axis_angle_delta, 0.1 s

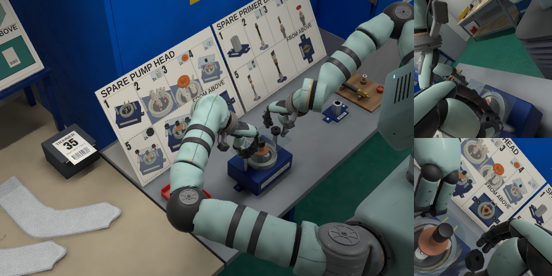R 479 -69 130, 0 1 -100, 100 -9 0, 39, tips 12 14 104, 20 65 106, 6 65 105. L 481 53 129, 1 0 -100, 34 94 0, 16, tips 22 -26 103, 19 -56 105, 5 -54 105. Base. Camera -152 780 1160, 51 -48 -71, -70 -71 -3

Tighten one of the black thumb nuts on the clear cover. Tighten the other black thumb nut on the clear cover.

right position: -0.1 0.0 0.0; rotation: -0.98 -0.14 0.16 0.1; gripper: 3.9; thumb: 0.0 0.0 0.0; index: 0.0 0.0 0.0; middle: 0.0 0.0 0.0
left position: -0.3 0.0 0.0; rotation: 0.00 0.00 -1.00 23.0; gripper: 0.0; thumb: -0.9 -2.9 -1.5; index: -0.2 1.8 -0.7; middle: 0.0 1.5 -0.8
base: 0.0 0.0 0.0
